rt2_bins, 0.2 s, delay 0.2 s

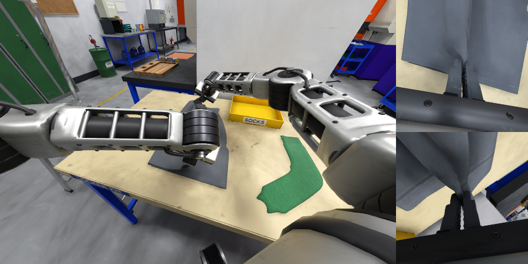R 728 -336 74, 67 -11 -73, 58 70 43, 7. L 367 -128 105, 49 -11 -86, -61 -75 -25, 4. Base. Head -24 41. Camera 117 -34 429, 69 -31 -66, -41 -91 0

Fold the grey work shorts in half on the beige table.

0 126 124 123 134 125 127 238 122 120 117 133 128 130 252 128 128 128 128 128
